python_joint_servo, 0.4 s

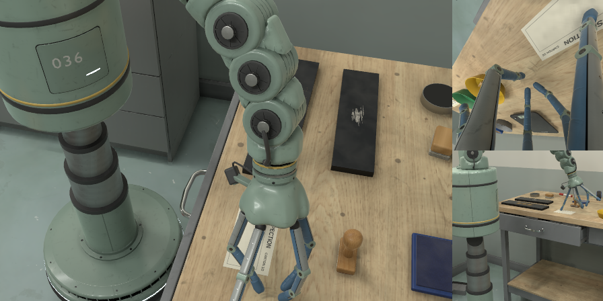R joints 4 27 -14 11 -18 14 -7, 691 89 43, 33 -17 -93, 69 71 12, 26, tips 0 -19 191, 137 -45 167, 11 15 192, -11 15 192, -137 -45 167. Torso joints 325. Camera 987 -172 776, -58 35 -74, 52 86 0
arm.servo_j([0.062, 0.464, -0.246, 0.198, -0.321, 0.241, -0.131])
arm.gripper.move(0.026)
arm.move_thumb(0.000, -0.019, 0.191)
arm.move_index(0.137, -0.045, 0.167)
arm.move_middle(0.011, 0.015, 0.192)
arm.move_ring(-0.011, 0.015, 0.192)
arm.move_little(-0.137, -0.045, 0.167)
torso.move(0.325)

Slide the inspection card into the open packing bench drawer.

arm.servo_j([0.063, 0.469, -0.245, 0.196, -0.335, 0.239, -0.121])
arm.move_thumb(0.000, -0.020, 0.191)
arm.move_index(0.137, -0.044, 0.167)
arm.move_middle(0.011, 0.015, 0.191)
arm.move_ring(-0.011, 0.015, 0.191)
arm.move_little(-0.139, -0.045, 0.166)
